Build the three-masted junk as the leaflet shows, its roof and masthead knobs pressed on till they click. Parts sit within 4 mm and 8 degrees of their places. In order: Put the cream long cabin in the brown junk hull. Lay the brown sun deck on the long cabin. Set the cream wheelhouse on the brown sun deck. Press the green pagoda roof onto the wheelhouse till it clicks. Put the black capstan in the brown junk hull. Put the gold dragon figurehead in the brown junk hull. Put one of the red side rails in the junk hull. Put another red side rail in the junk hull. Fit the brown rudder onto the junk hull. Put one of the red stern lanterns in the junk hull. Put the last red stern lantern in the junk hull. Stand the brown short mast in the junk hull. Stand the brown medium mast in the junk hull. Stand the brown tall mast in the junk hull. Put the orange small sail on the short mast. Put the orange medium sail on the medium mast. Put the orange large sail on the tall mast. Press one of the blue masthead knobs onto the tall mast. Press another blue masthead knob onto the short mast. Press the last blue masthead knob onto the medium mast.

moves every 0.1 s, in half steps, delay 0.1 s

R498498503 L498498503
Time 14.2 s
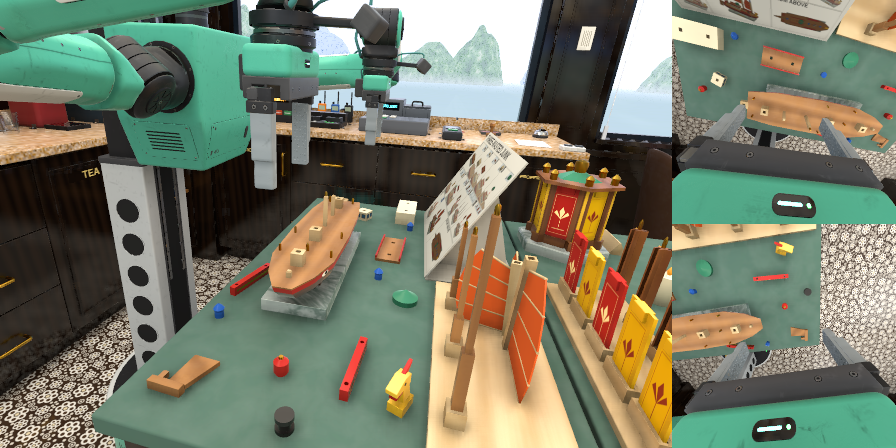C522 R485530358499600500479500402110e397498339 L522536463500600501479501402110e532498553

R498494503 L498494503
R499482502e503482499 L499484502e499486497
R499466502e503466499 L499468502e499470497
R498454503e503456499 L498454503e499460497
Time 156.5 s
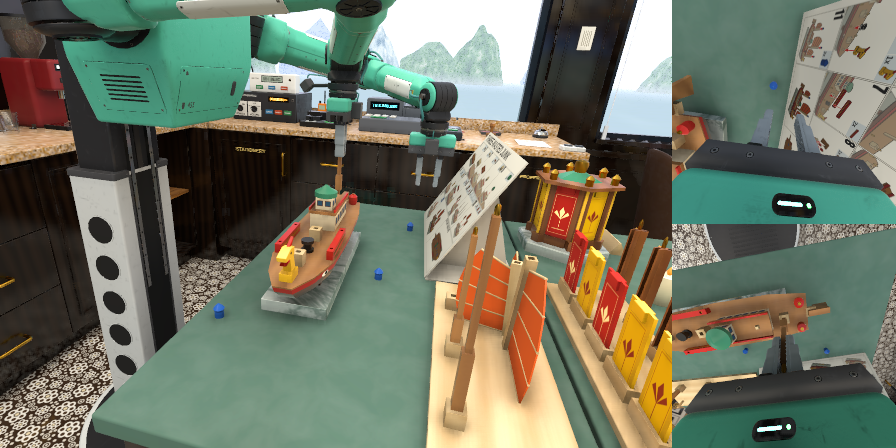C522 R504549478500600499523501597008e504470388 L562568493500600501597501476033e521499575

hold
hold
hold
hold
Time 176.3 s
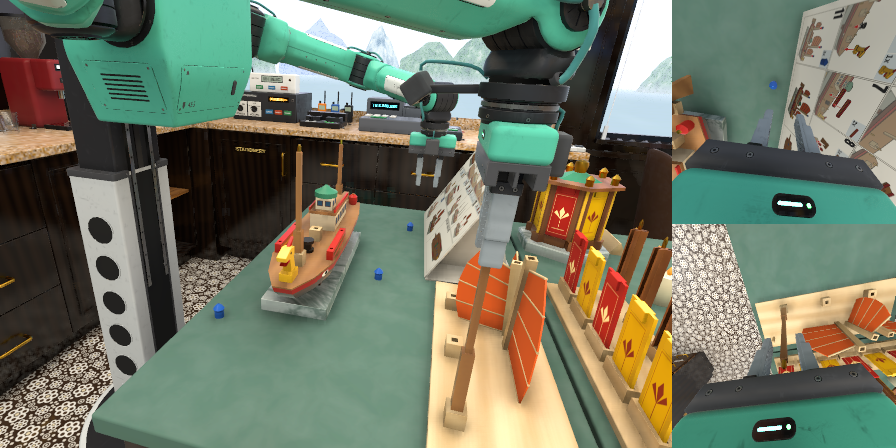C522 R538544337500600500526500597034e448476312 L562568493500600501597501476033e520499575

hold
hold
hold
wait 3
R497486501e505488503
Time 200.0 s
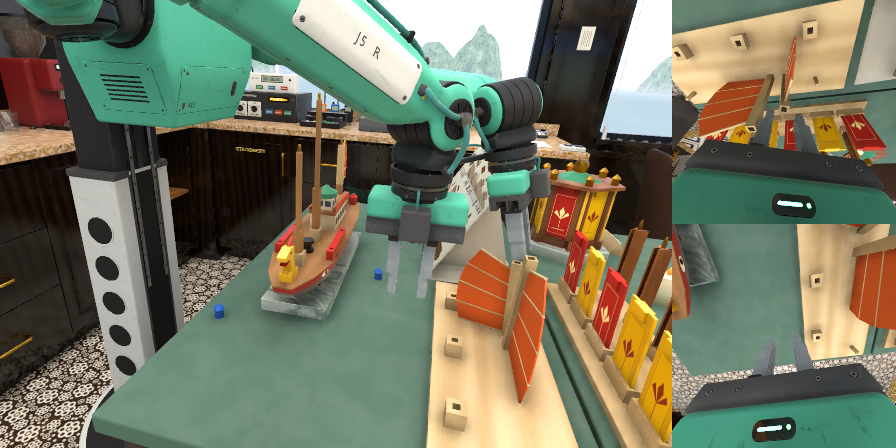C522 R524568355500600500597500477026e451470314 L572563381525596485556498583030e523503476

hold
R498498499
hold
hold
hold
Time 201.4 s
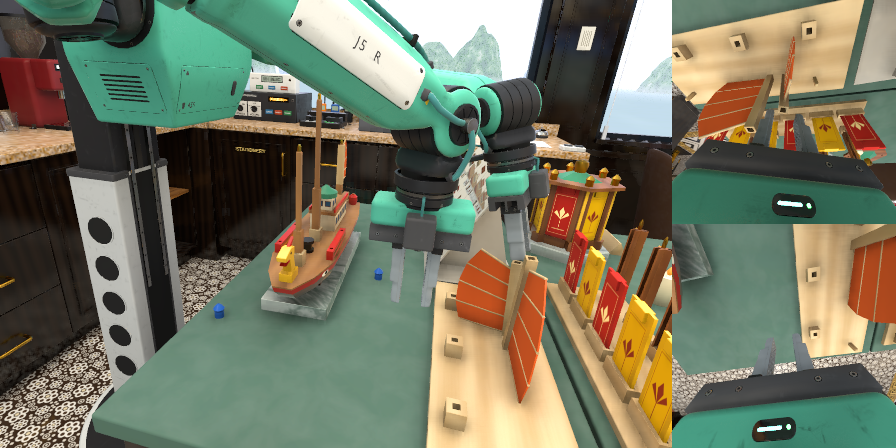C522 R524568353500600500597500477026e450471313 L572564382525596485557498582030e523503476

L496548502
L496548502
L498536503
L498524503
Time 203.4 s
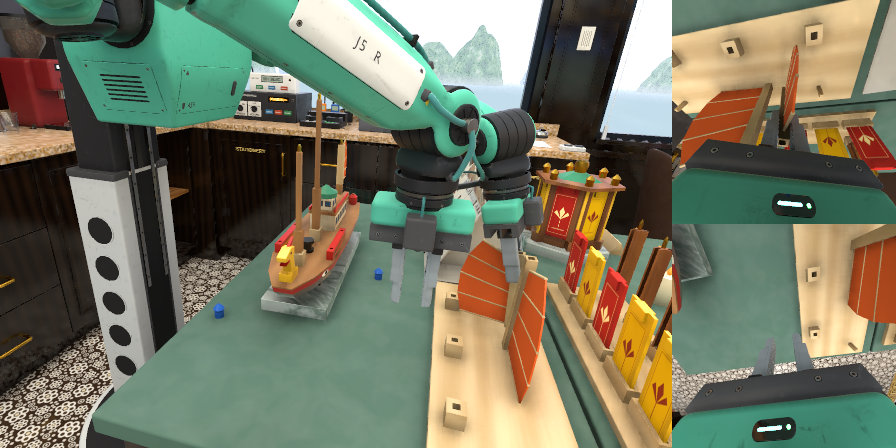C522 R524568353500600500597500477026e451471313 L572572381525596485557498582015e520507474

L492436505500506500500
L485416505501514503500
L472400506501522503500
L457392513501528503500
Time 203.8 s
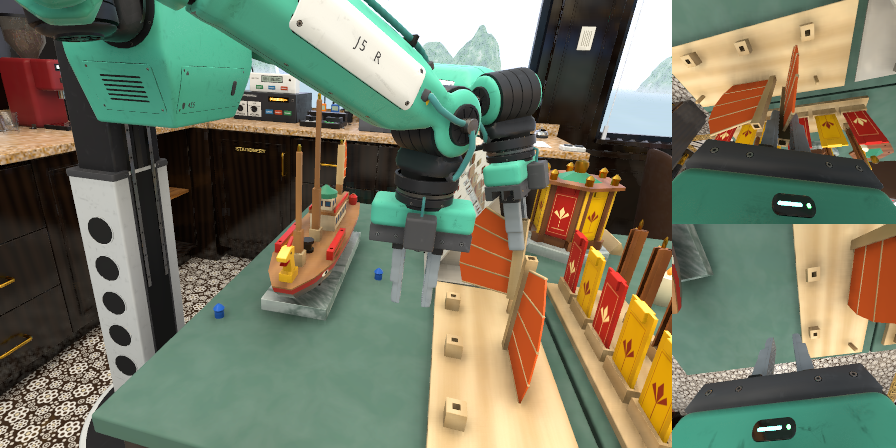C522 R524568353500600500597500477026e450471313 L570557382523596484563499578015e524501478

L443394516501530503500
L433398517502534501500
L425404519503536502500
L418410522502538504500
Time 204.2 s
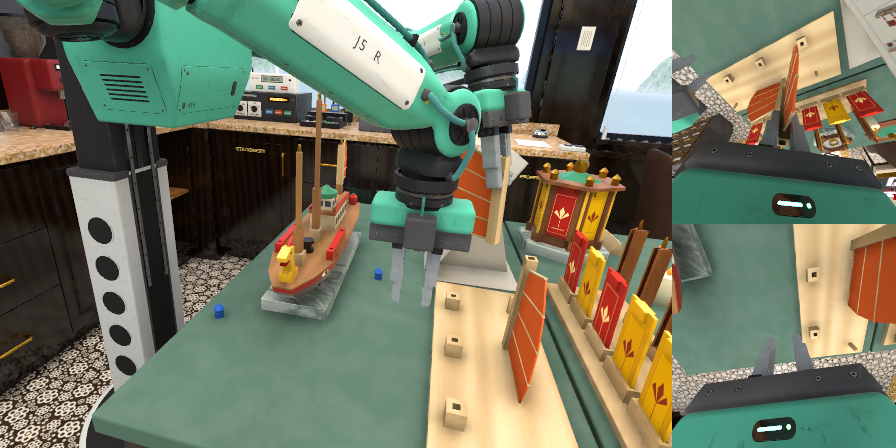C522 R524568353500600500597500477026e450471313 L558535385518596480579498561015e530492486

L414416521502540504500
L408420523503540502500
L404424525503540502500
L401426526503542502500
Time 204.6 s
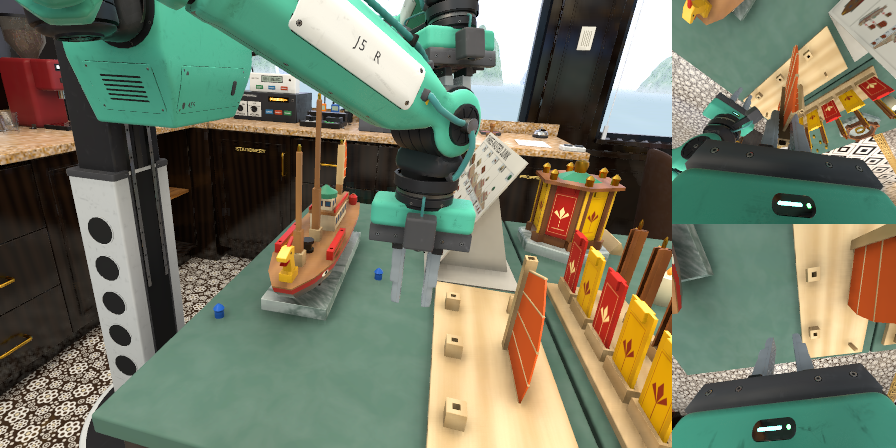C522 R524568353500600500597500477026e450471313 L539518389510597478593498536015e533485492

L399432526503540502500
L396436527503538502500
L393440528503538502500
L392444529503536502500
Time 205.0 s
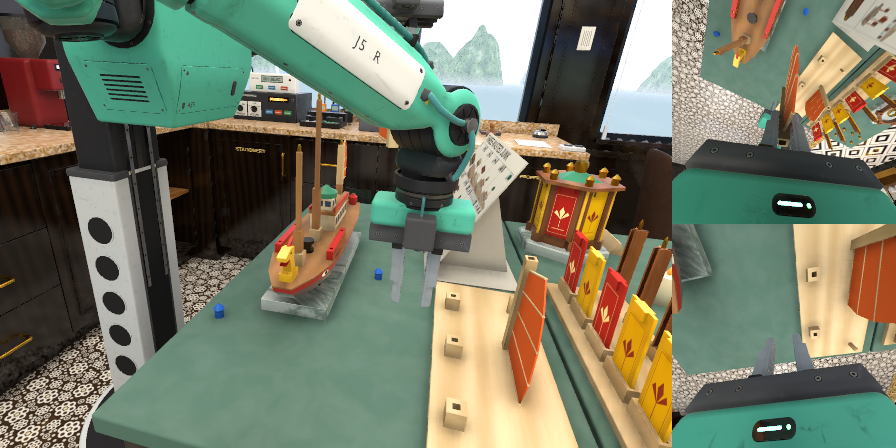C522 R524568353500600500597500477026e450471313 L518504394503597478600498508015e533478494

L392452529503534502500
L399464526502528501500
L410478524502522501500e495470490
L429496519502516501500e498474499
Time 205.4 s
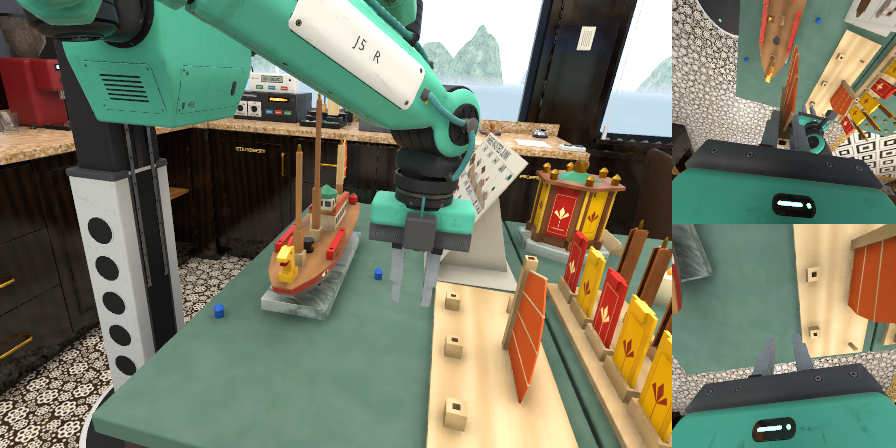C522 R524568353500600500597500477026e451471313 L496495400498598479599499485015e532473491

L448510515501512503500
L470518510
L490516505500502500500
L496510502500502500500
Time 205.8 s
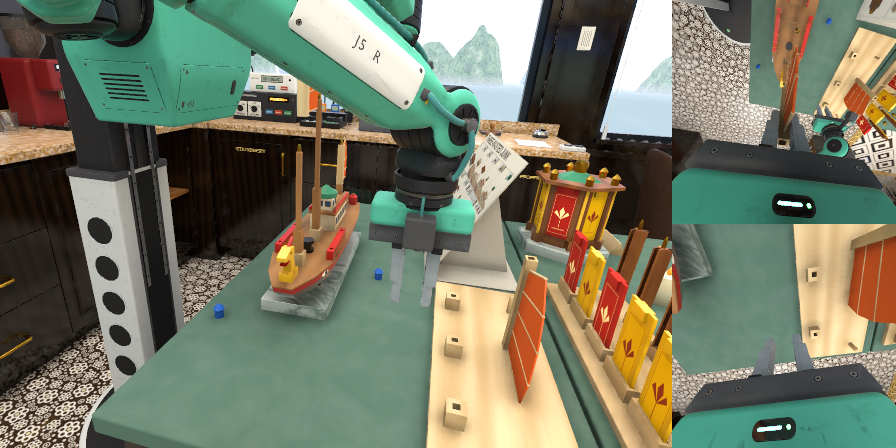C522 R524568353500600500597500477026e451471314 L487497402496598480598500478015e532470491

hold
hold
hold
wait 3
L499506502
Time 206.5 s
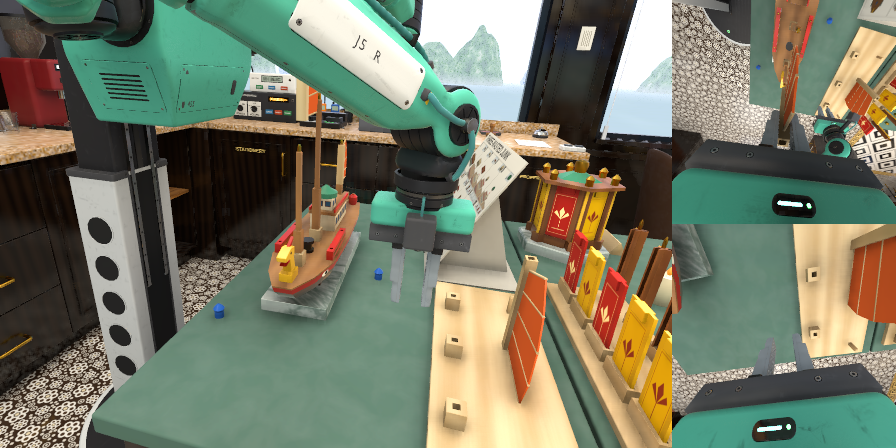C522 R524568353500600500597500477026e451471314 L487498402496598480597500477015e532471491

L497514501
L496524500
L495528497
L495526497
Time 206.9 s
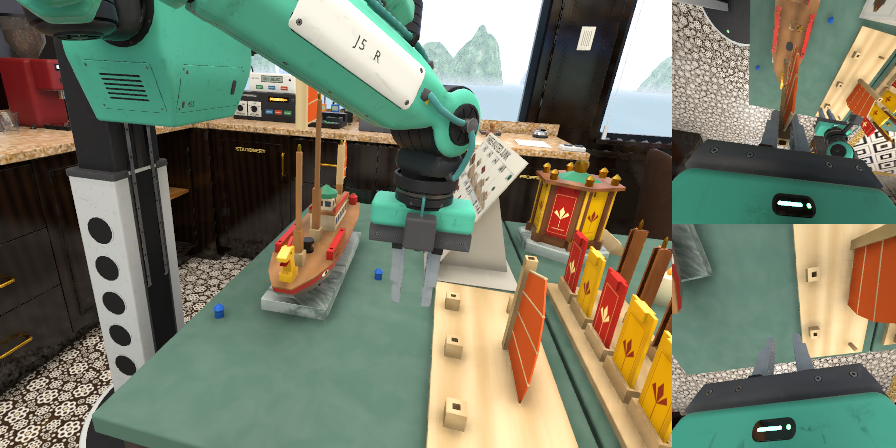C522 R524568353500600500597500477026e451471314 L487502401496598480597500477015e532473491

L496520500
L497516501
L499514502
L498514503
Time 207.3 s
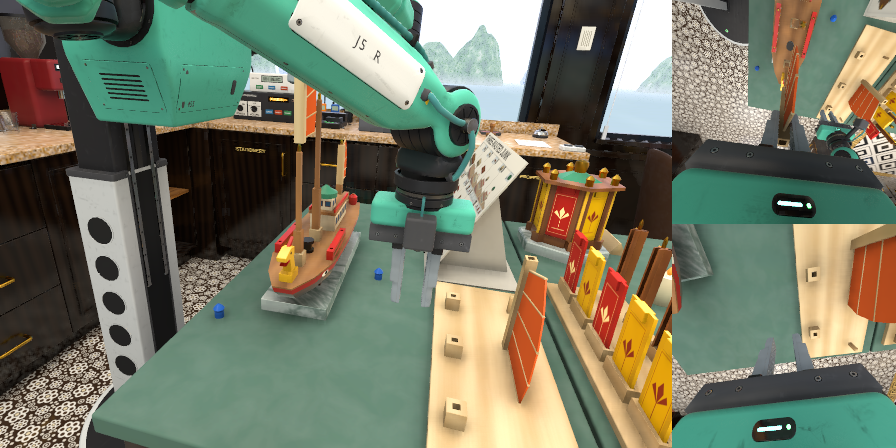C522 R524568353500600500597500477026e451471314 L487507400496598480597500477015e532476490

L498514503
L498514503
L498518503
L498528503
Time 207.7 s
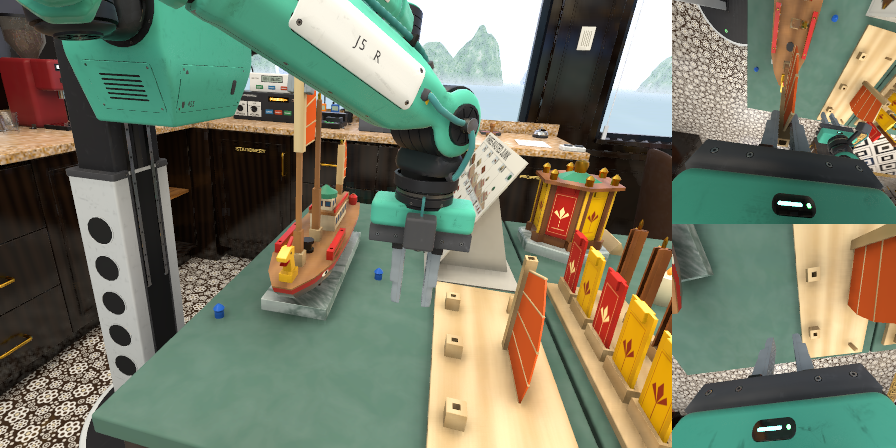C522 R524568353500600500597500477026e451471314 L486510401496598480597500477015e532478490

L500538504
L499544506
L497548505
L498548503
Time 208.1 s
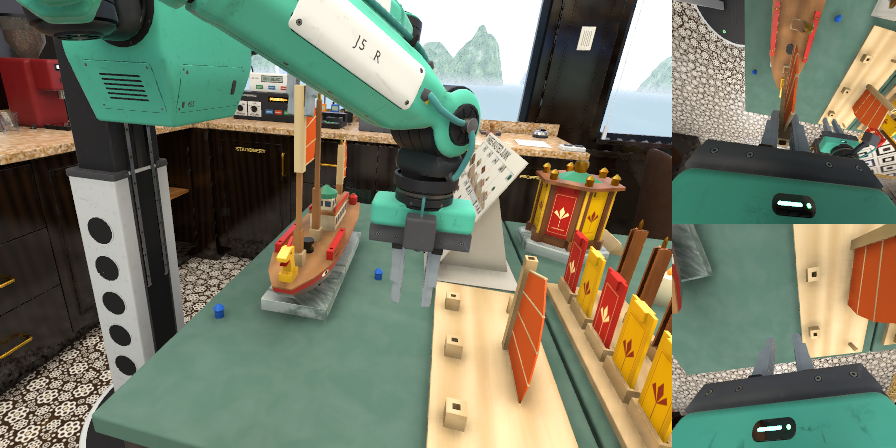C522 R524568353500600500597500477026e451471314 L486519401496598480597500477015e532482492

L498550503
L498550503
L498550503501500498500
L498548503
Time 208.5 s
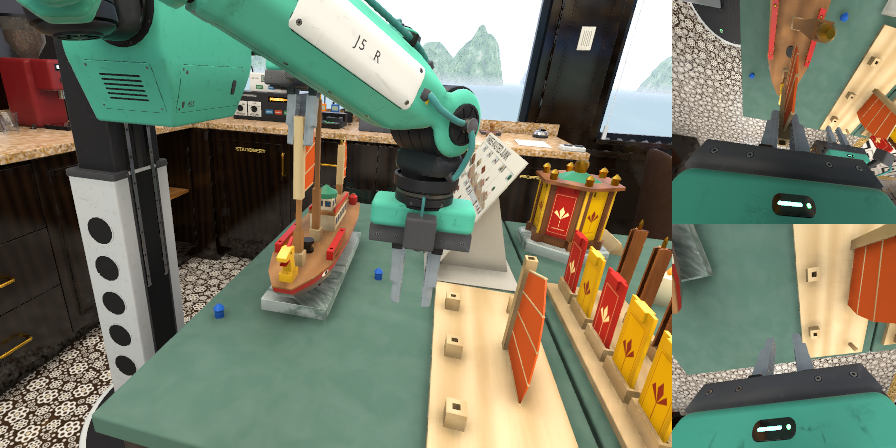C522 R524568353500600500597500477026e451471314 L486530401495598479597500477015e532488493

L498548503
L500540504
L500530504
L500520504
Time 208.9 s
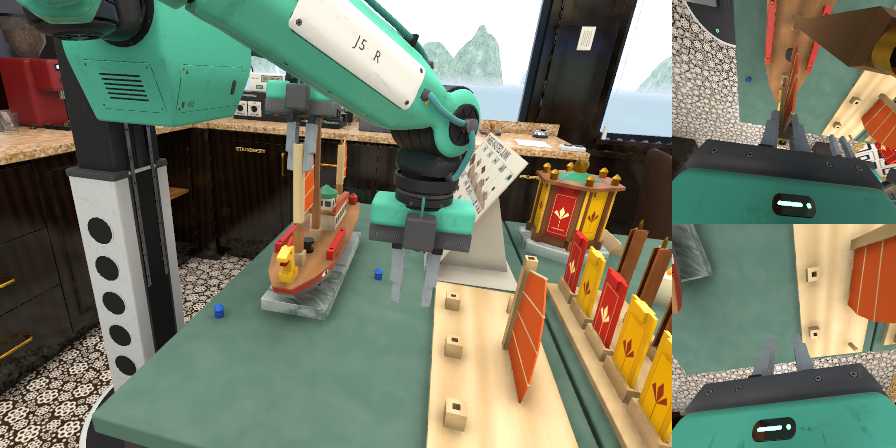C522 R524568353500600500597500477026e451471314 L486540401496598479597499477015e532494494

L500514504
hold
hold
hold
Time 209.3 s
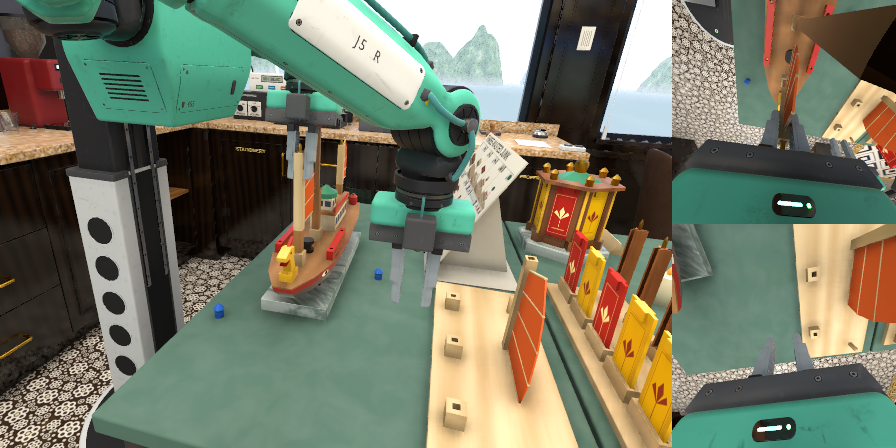C522 R524568353500600500597500477026e451471314 L486543401496598479597499477015e532496494

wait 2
L500498504501500498511
hold
L498498503
hold
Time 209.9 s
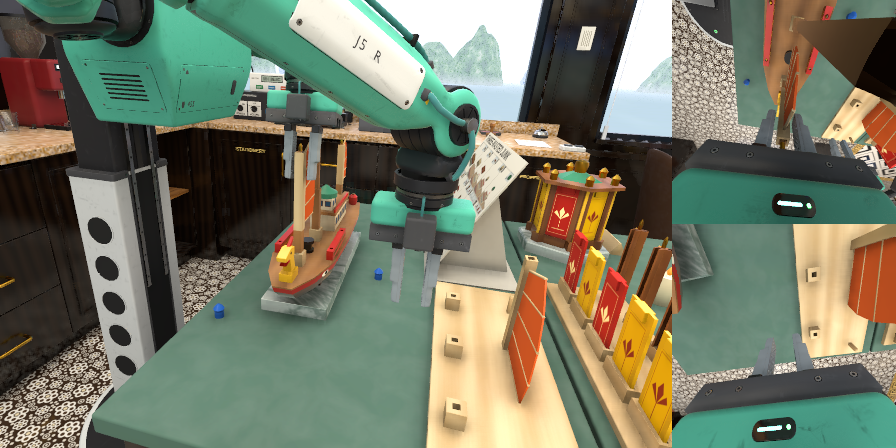C522 R524568353500600500597500477026e451471314 L487543401496598480597499477026e532496494

hold
hold
hold
R504496505500506500500 L498488503
R510492506500516500515 L498474503
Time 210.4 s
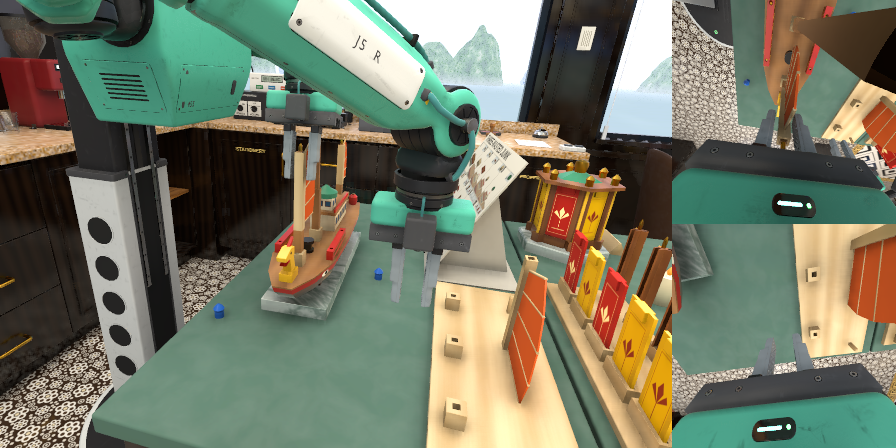C522 R524568353500600500597500477026e451471314 L486543401496598480597499477026e532495494

R520486510500532500500 L498450503
R527482514500548500500 L500430504
R534478517500562500500e534490521 L504418509502500501500
R536478518499572502500 L512418519
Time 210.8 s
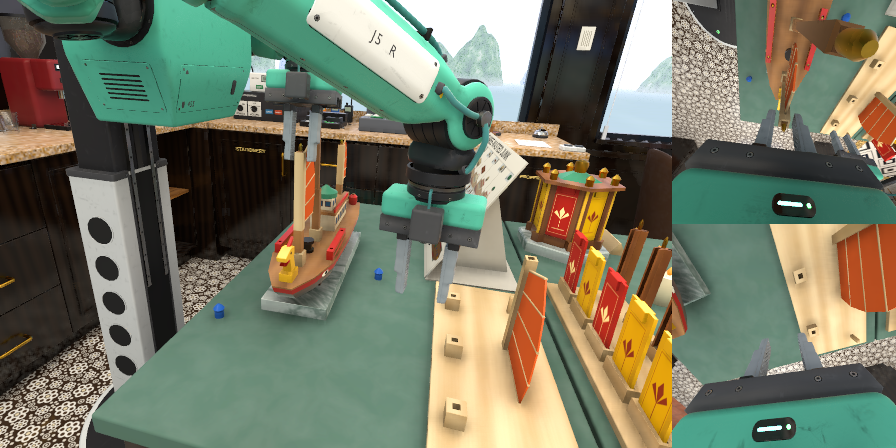C522 R528566355500600500590500456041e454470315 L486533401496598480597499477026e532490493

R538478519499578502500 L526428538503500499500
R536480518499578502500 L542442557504500498500
R533480516499578502500e535494524 L558462576506500499500
R532482517499580502500e534488526 L569480590506500499500
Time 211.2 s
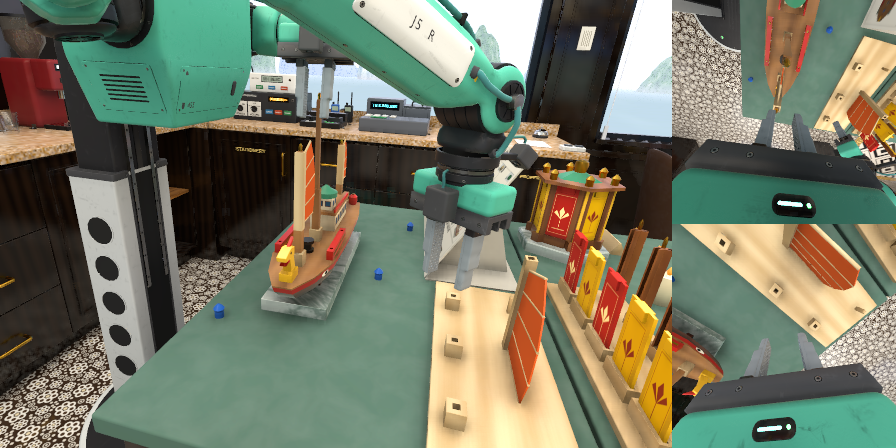C522 R537562358498600500552501415041e461469320 L492518408497598482597499477026e535482500

R530482516499580502500e532494525 L573500598507500500500
R531482515500578500500e528498522 L573514598508500498500
R531482515500578500500e527492524 L574524593508500498500
R529484514500580500500 L570532591508500498500
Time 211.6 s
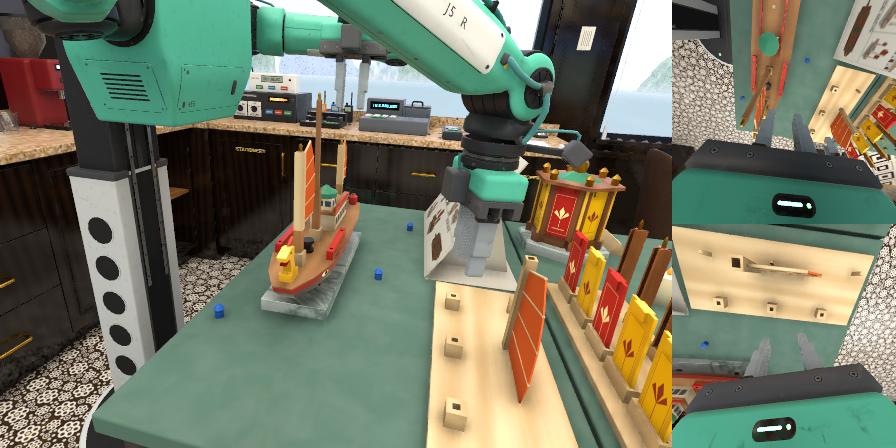C522 R544559361497600500495500400041e467466324 L508517428497599487597499477026e538482521

R529484514499580502500 L569544590508500498500
R531484515501578503500 L567552589508500498500
R532486517502578501500e530498528 L563562584508500498500
R533486516502580501500e529492530 L560570578507500497500
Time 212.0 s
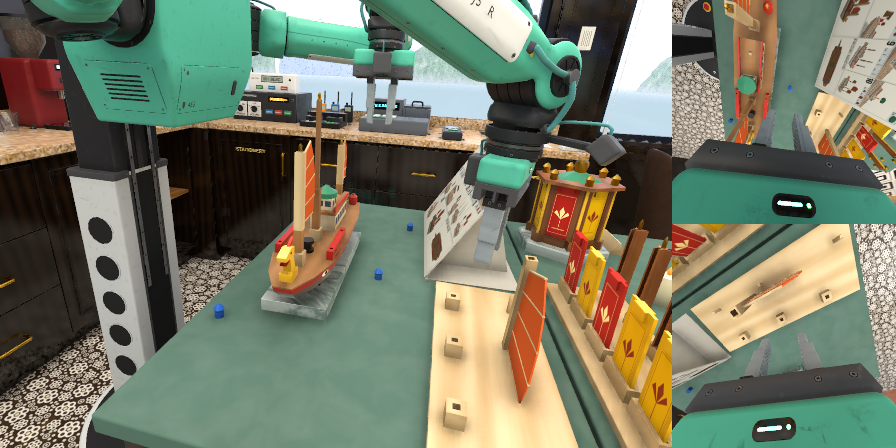C522 R551556363497600502440500420041e472465329 L523526447498600492597500477026e535486542

R534484517502580501500 L554580569507500497500
R536486518500578500500 L548588563507500497500
R539488517500576500500 L538594549507500497500
R539490517503574499500e530498535 L525592535506500499500
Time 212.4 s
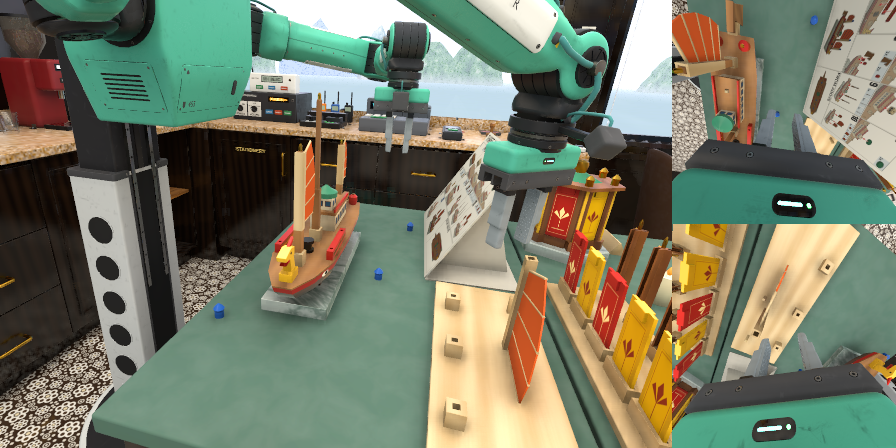C522 R559553367498600504406499467041e477464335 L536544462500600497597500477026e531493556

R535496515503566499500 L513582520504500498500
R532500513500554500500 L505568510504500498500
R521510508500538500500 L501548506
R510516504500524500500 L499532502
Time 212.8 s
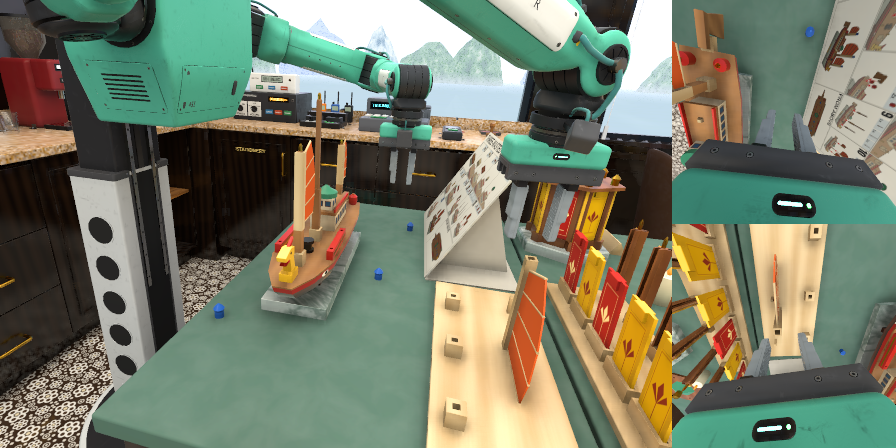C522 R567553370500600506401499516041e483464341 L540562468501600501597500476026e528501559

R500518500 L498520499
R497514501499502497500 L497514498
R497508501 L497508501
hold
